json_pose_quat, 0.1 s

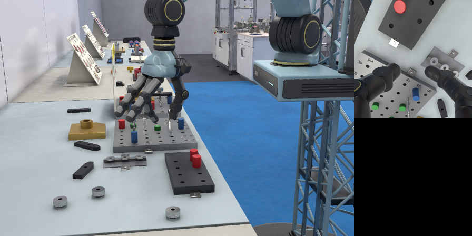R 517 315 136, 3 2 -100, 82 57 3, 38, tips 0 -32 176, 30 124 157, 0 29 178, -30 124 157. Base. Camera 521 1415 427, -4 -96 -27, -100 4 -1
{"arm": {"position": [0.517, 0.315, 0.136], "rotation": [0.009, 0.462, 0.887, 0.013], "gripper": 0.038, "thumb": [0.000, -0.032, 0.176], "index": [0.030, 0.124, 0.157], "middle": [0.000, 0.029, 0.178], "ring": [-0.030, 0.124, 0.157]}, "base": [0.000, 0.000, 0.000]}

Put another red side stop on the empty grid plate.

{"arm": {"position": [0.473, 0.353, 0.131], "rotation": [0.008, 0.462, 0.886, 0.019], "thumb": [0.000, -0.031, 0.176]}}
